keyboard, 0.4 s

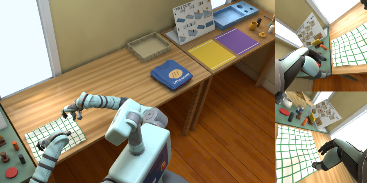R -305 1328 1013, -3 100 1, -95 -4 30, 35, tips 13 15 105, 18 63 105, 3 63 105. L -386 1328 804, -4 100 1, 93 4 -36, 35, tips 13 -15 105, 18 -63 105, 3 -63 105. Base. Camera 1491, 4 73 68, 100 -6 0

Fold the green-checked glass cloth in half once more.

L> x1 B -3 -107 14.3
